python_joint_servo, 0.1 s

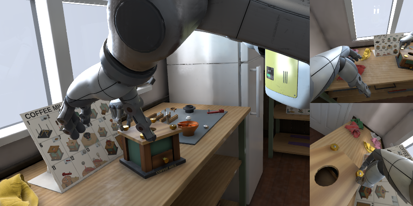R joints 98 61 -127 96 -35 11 135, 640 -175 157, 0 0 -100, 63 77 0, 10, tips 16 32 134, 17 68 135, 7 49 67, -11 47 60. L joints 22 79 0 105 110 -67 12, 583 419 342, -9 -50 -86, -94 33 -10, 104, tips 9 10 133, 25 -112 135, 6 -113 135, -11 -113 131. Torso joints 752. Base. Camera 514 845 473, 0 -97 -23, -100 2 -8
right.servo_j([1.711, 1.063, -2.222, 1.674, -0.604, 0.196, 2.357])
right.gripper.move(0.010)
right.move_thumb(0.016, 0.032, 0.134)
right.move_index(0.017, 0.068, 0.135)
right.move_middle(0.007, 0.049, 0.067)
right.move_ring(-0.011, 0.047, 0.060)
left.servo_j([0.389, 1.386, 0.008, 1.832, 1.921, -1.176, 0.216])
left.gripper.move(0.104)
left.move_thumb(0.009, 0.010, 0.133)
left.move_index(0.025, -0.112, 0.135)
left.move_middle(0.006, -0.113, 0.135)
left.move_ring(-0.011, -0.113, 0.131)
torso.move(0.752)
base.move(0.000, 0.000, 0.000)

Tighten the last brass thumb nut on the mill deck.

right.servo_j([1.690, 1.068, -2.193, 1.663, -0.611, 0.223, 2.316])
right.gripper.move(0.000)
right.move_thumb(0.016, 0.033, 0.134)
right.move_middle(0.007, 0.049, 0.068)
right.move_ring(-0.011, 0.046, 0.061)
